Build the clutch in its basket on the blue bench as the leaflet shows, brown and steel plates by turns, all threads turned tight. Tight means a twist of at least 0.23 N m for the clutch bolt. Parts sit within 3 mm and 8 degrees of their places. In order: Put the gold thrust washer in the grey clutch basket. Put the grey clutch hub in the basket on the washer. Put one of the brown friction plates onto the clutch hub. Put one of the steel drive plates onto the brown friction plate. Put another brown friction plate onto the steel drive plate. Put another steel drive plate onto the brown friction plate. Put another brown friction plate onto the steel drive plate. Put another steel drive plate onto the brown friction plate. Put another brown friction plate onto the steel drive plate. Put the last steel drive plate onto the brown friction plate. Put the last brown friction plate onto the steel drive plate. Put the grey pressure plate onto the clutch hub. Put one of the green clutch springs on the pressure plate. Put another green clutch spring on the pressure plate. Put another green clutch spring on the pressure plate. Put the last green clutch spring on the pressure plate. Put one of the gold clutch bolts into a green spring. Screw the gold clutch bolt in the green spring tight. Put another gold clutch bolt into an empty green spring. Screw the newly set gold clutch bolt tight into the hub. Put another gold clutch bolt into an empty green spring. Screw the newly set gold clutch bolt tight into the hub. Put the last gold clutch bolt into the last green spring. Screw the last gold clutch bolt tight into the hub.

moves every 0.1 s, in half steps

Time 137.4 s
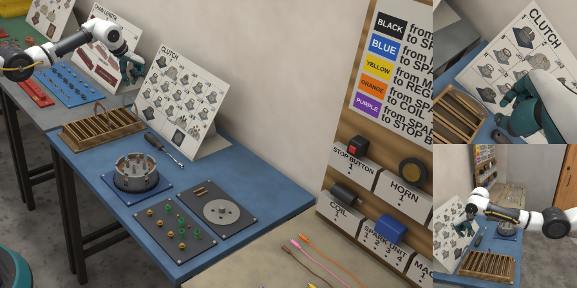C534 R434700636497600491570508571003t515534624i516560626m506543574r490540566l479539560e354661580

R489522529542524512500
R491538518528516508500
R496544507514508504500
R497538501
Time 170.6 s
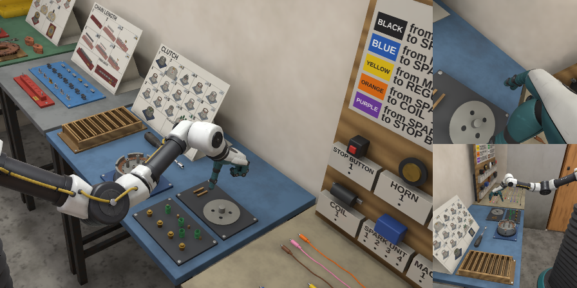C534 R523714518500600500576500564096t515488623i523604625m506606626r490540566l479539560e447678446

hold
hold
R495510497t500509502i501491501m500491500
R494524494t500512502i501488501m500488500
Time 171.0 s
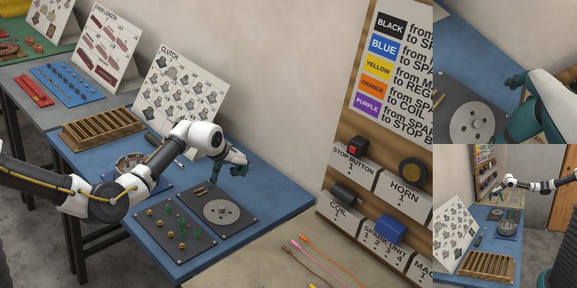C534 R523714518500600500576500564096t515490624i523602625m506604626r490540566l479539560e447679446

R492538490t500514501i500489500m500489500
R493542488t500510500i500491500m500489500
R492546490500502500500t500509500i500490500m500489500
R491544492t500510500i500490500m500488500
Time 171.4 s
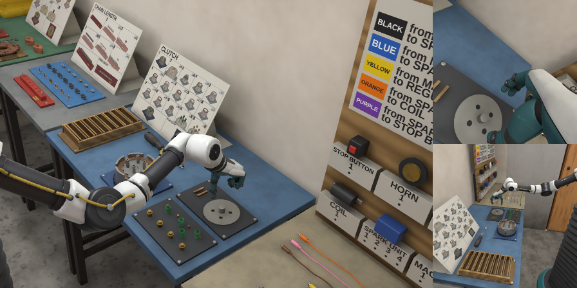C534 R522724517500600500577500564067t515505625i524587626m506588626r490540566l479539560e445682444

R492546495t500510500i500491500m500488500
R497546498t500509500i500489500m500488500
R498546499t500509500i500493500m500494500
R496542500t500509499i500490499m500490499
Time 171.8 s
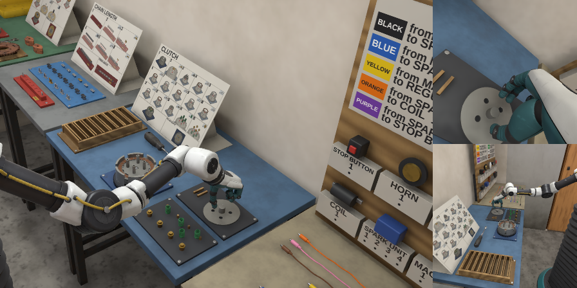C534 R521734516500600500577500564042t515517625i524574626m506574626r490540566l479539560e443685446

R496532500t500511499m500494499
R497520498t500504500i500494500m500494500
R498508499t500503500i500497500m500497500
Ri500501500m500501500
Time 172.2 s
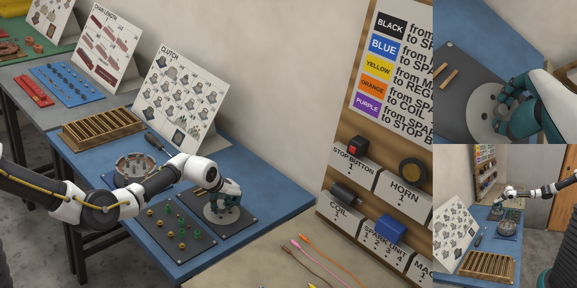C534 R521740516500600500577500564027t515525624i524567625m506567625r490540566l479539560e441686448

Rt500505499i500498499m500498499r500500499
Rt500504500i500495500m500495500r499500500
Rt500504500i500496500m500496500
Rt500503500i500496500m500496500r500500501
